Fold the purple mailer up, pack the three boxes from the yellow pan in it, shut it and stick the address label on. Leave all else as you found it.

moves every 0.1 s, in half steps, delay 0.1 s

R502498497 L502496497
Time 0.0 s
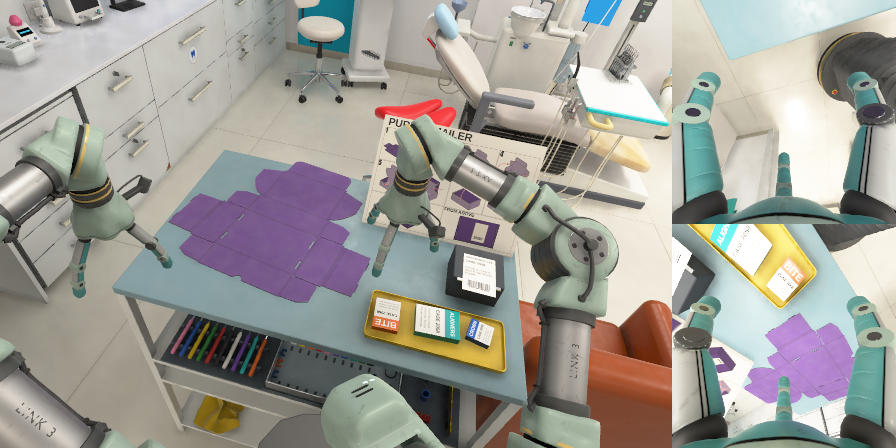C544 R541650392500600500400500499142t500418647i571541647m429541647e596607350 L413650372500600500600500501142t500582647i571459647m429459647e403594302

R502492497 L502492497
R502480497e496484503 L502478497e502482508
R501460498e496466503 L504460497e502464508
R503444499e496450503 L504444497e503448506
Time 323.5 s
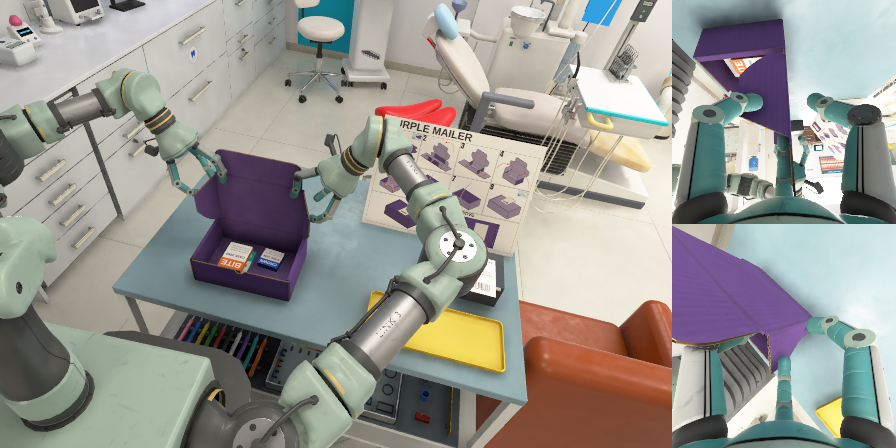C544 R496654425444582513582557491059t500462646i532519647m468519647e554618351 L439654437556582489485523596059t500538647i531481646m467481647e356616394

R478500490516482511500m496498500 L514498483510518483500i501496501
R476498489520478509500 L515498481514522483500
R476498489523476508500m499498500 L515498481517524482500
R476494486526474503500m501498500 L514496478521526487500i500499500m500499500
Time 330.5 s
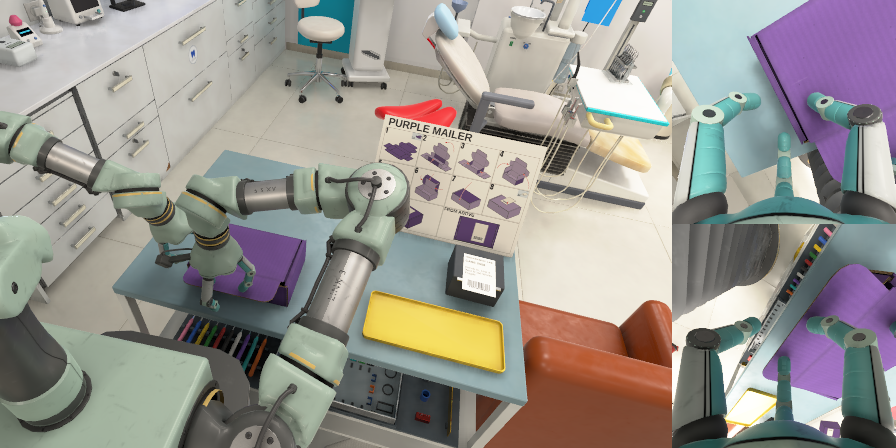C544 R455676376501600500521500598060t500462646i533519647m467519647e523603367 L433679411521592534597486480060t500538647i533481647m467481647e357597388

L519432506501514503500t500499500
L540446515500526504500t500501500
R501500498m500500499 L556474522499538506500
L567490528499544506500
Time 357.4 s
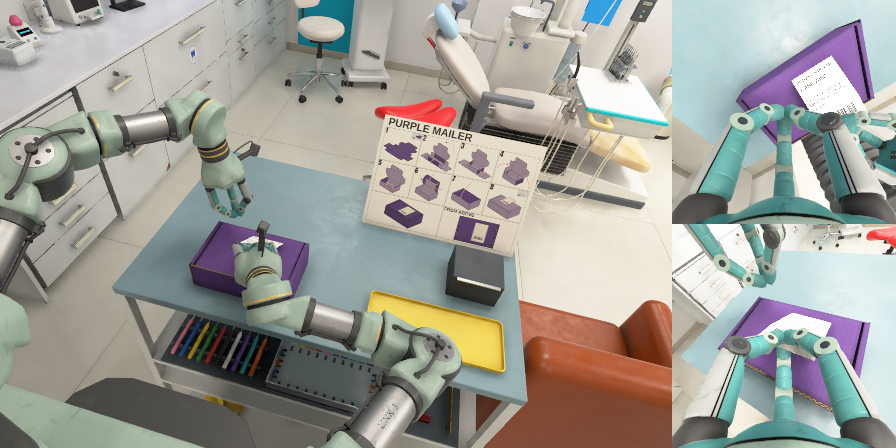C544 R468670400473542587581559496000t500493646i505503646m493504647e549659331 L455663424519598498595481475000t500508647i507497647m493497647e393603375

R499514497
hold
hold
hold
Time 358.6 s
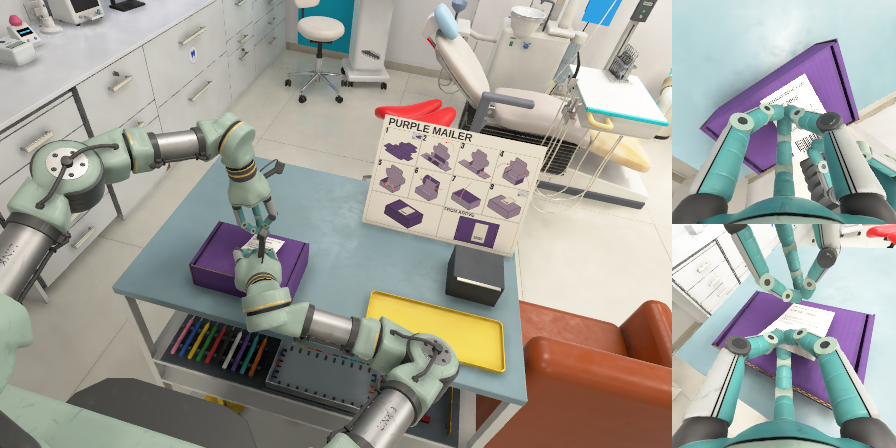C544 R467673400474542587581559495000t500493646i505503646m493504647e549661331 L469671420520598498595480475000t500508647i507497647m493497647e403608376

hold
Rt500514492 L503506495
Rt500509494i488493491m514492490 L509516491502500501500
Rt500500498i499500497m503499496 L513522489
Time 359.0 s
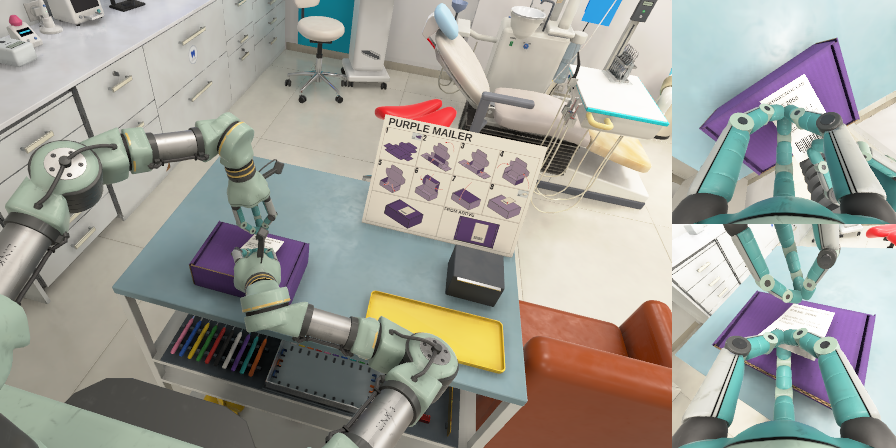C544 R467673400474542587581559495000t500493646i505503646m493504646e549661331 L470673420520598498595480475000t500508647i507497647m493497647e403609376

Rt500493501i507504501m495503500 L513522489
Rt500493502i507505502m494504501 L509518491
Ri506504502m493504501 L507516492
Rm495503501 L503510495
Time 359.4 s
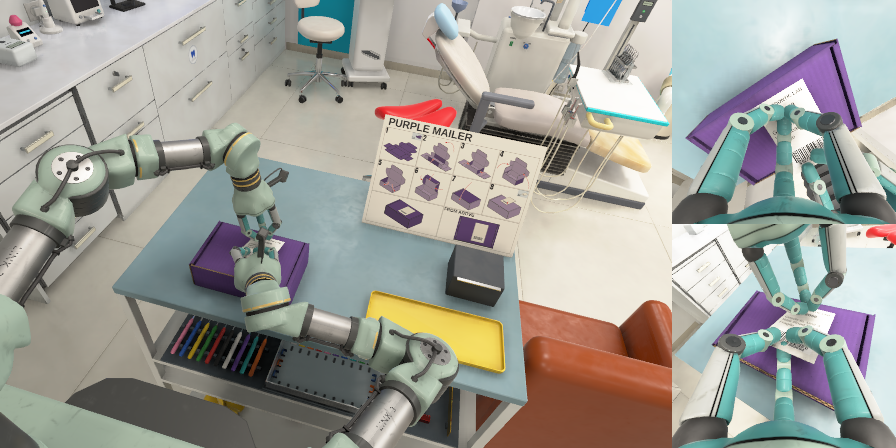C544 R467673400474542587581559495012t500486647i512507646m488507646e549661331 L472677419520598498595480475000t500508647i507497647m493497647e404610376

Rt500499500 L500508496
Rm498501500 L497504496
Rm499501500 L497504496
L497504496
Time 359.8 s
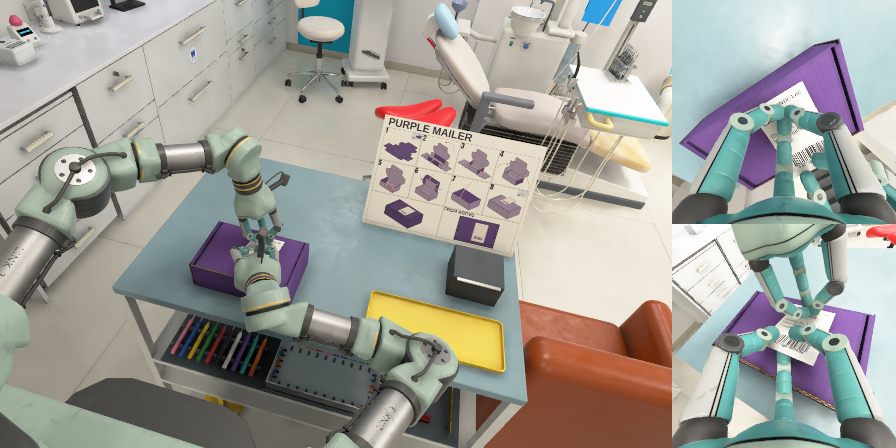C544 R467673400474542587581559495016t500485647i513507647m485509647e549661331 L472678418520598498595480475000t500508647i507497647m493497647e404611377

Rm501500500 L497504496
hold
Rm502499500
hold
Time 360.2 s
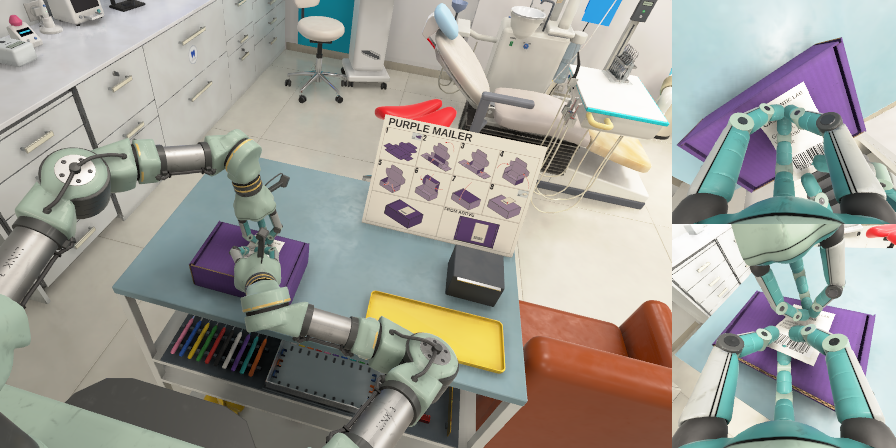C544 R467673400474542587581559495015t500485647i513507647m486509647e549661331 L472679418520598498595480475000t500508647i507497647m493497647e404612377

hold
Rm501499500
Rm501499500
L499504497
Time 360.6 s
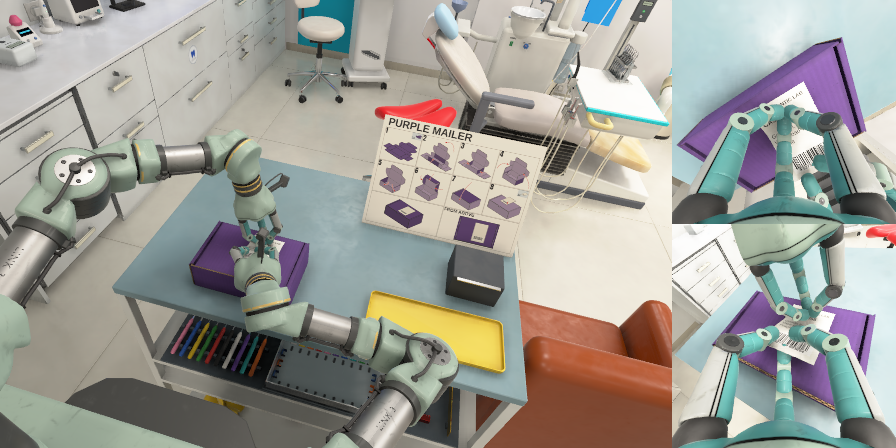C544 R467673400474542587581559495014t500485647i513507647m487508647e549661331 L472679418520598498595480475000t500508647i507497647m493497647e404612377

L499510497499502502500
L499516497
L499520497
L499520497t500497498m504503498
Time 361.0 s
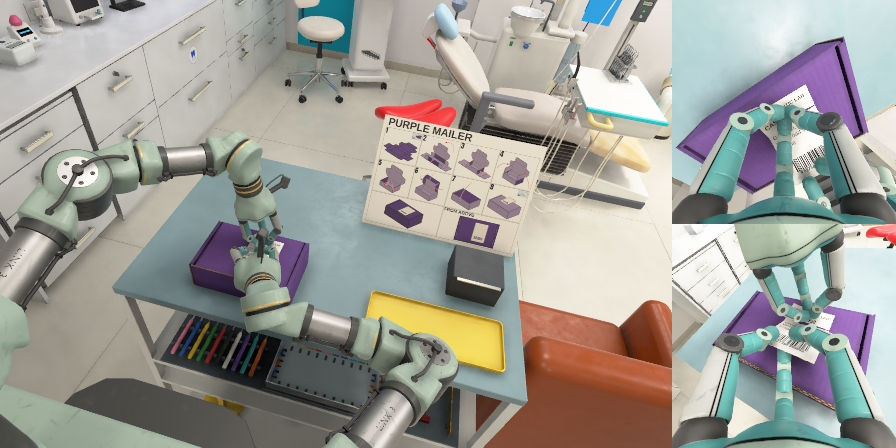C544 R467673399474542587581559495014t500485647i513507647m487508647e549661331 L472680418519598498595481474000t500508647i506497646m494497646e405613377

L499520497m504502498
hold
hold
R500496491m500498499
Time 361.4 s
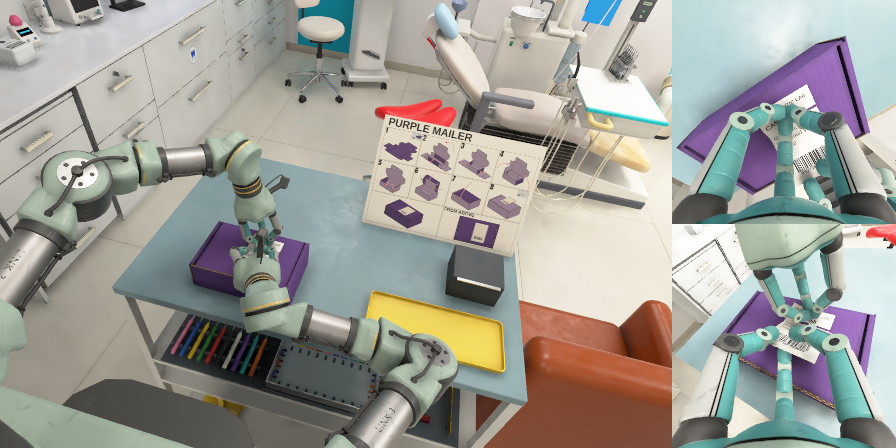C544 R467673399474542587581559495014t500485647i513507647m487508647e549661331 L472680419519598498595481474000t500509647i506498646m493498646e405613377

R500494484
R499492477 Li496501499
R499490474 L500516496
R500490470m504495497
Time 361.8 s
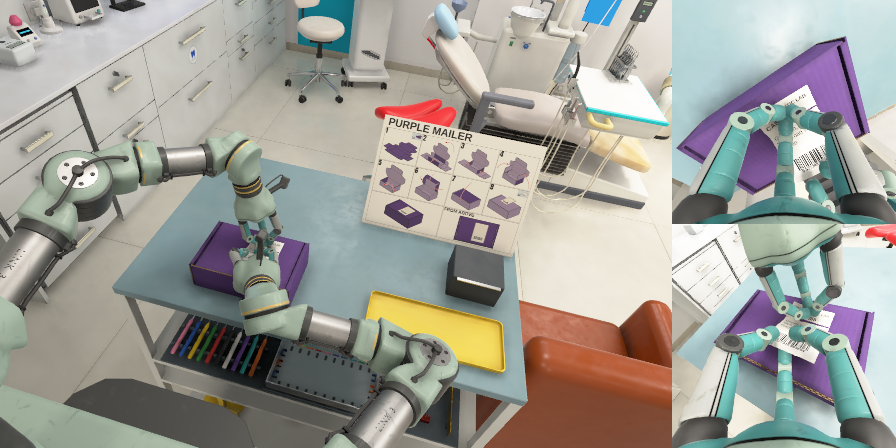C544 R467673397475542587581559495018t500485647i513507647m484513649e549661330 L472680419519598498595481474000t500509647i506498645m493499645e405613377

R498488467 L499514497t500496498i497500499m504500499
R500486459
R507486456500498500500m501500500
R525484459498486499500m499501501
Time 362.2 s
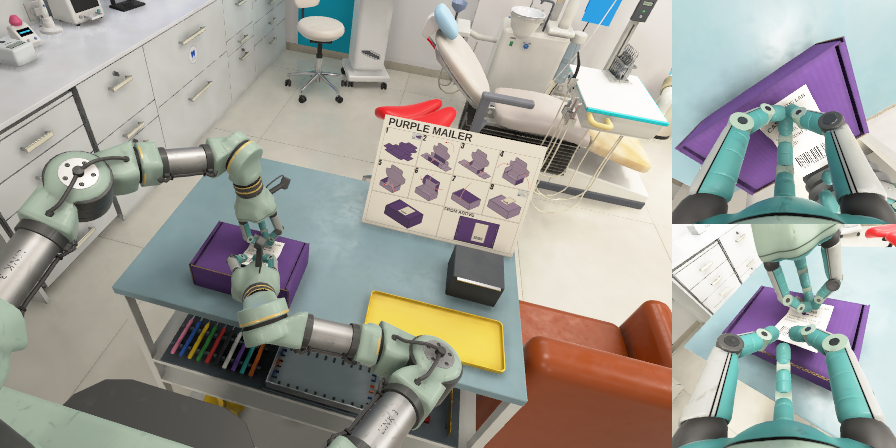C544 R468671390474542587581559496013t500485647i513507647m488506646e551660329 L472680418519598498595481474000t500509646i506498645m493499645e405613377

R546480464498474499500
R562478471498466499500 L499516497t500497498m503500499
R566476473500462500500
R560478483502470501500 Li498500499
